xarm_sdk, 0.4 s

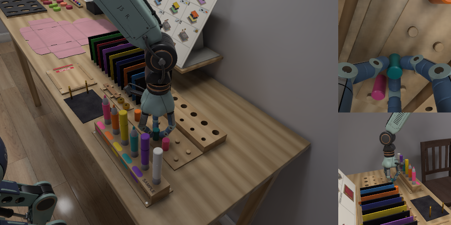R 442 -198 32, -1 0 -100, 100 5 -1, 19, tips 0 -17 147, 14 8 148, -16 9 147. Base. Camera 149 -650 559, 45 62 -64, 83 -55 6
arm.set_servo_cartesian([441.8, -197.7, 32.0, -179.5, 0.0, 93.0])
arm.set_gripper_position(111)
arm.move_thumb(0.0, -17.0, 146.9)
arm.move_index(14.5, 8.5, 147.5)
arm.move_middle(-15.6, 9.0, 146.9)
base.move(0.0, 0.0, 0.0)

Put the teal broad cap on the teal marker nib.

arm.set_servo_cartesian([441.8, -197.7, 41.1, -179.5, 0.0, 93.0])
arm.set_gripper_position(8)
arm.move_thumb(0.0, -7.6, 142.9)
arm.move_index(1.7, 1.4, 141.1)
arm.move_middle(-4.9, 2.7, 141.1)
